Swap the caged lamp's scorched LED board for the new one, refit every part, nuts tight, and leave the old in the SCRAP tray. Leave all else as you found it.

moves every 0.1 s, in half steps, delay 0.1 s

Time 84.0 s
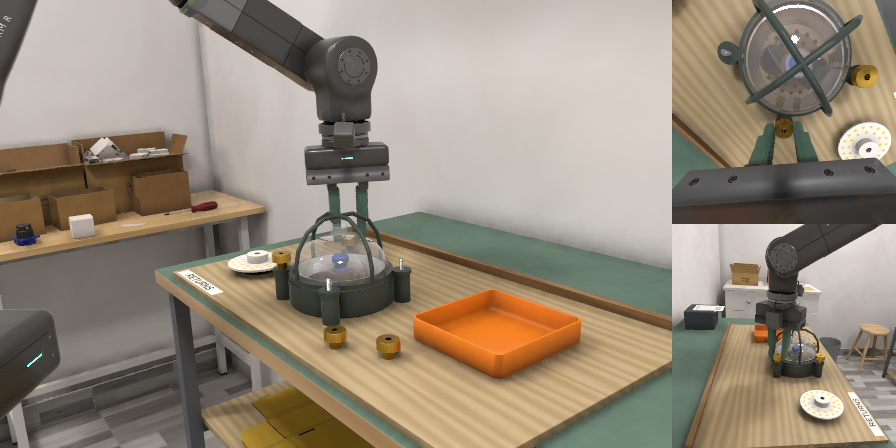C514 R501556458500600500404500471023e432438441

R498498498500384500500
R498498498500382500500
R498498498500382500500
R498498498500382500500
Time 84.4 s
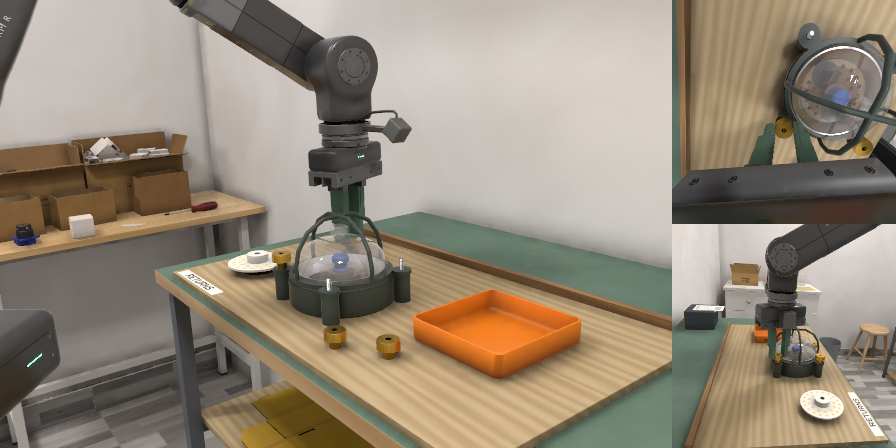C514 R501556458500600500451500413023e432438441

R498498498500384498500
R500498498500384498500
R500498498500382500500
R500498498500382500500
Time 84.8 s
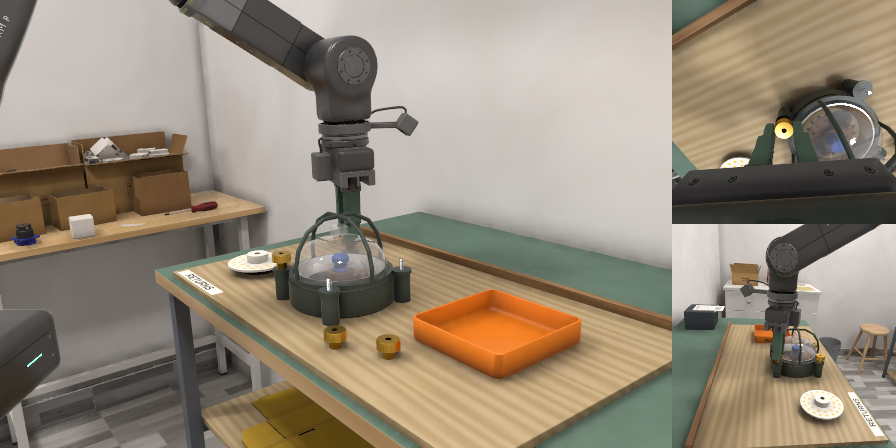C514 R501556458500600500547500412023e432438441

R500498498500384498500
R500498500500384498500
R500498500500382498500
R498498500500382498500
